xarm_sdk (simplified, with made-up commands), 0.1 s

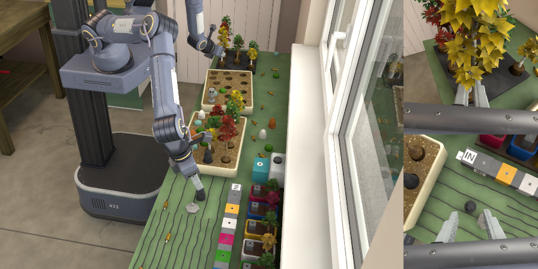R 487 -590 87, 30 18 -94, 51 -86 0, 43. L 421 305 85, 39 72 -57, 87 -50 -3, 7. Base. Camera 676 -1444 917, -16 78 -60, 98 20 1
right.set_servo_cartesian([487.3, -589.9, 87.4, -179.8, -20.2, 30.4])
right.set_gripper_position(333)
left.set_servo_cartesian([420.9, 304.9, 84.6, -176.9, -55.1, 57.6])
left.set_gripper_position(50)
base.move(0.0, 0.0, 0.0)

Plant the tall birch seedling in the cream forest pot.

right.set_servo_cartesian([487.2, -590.0, 87.5, -179.8, -20.2, 30.4])
left.set_servo_cartesian([421.5, 295.1, 107.9, -176.6, -55.0, 54.9])
left.set_gripper_position(40)
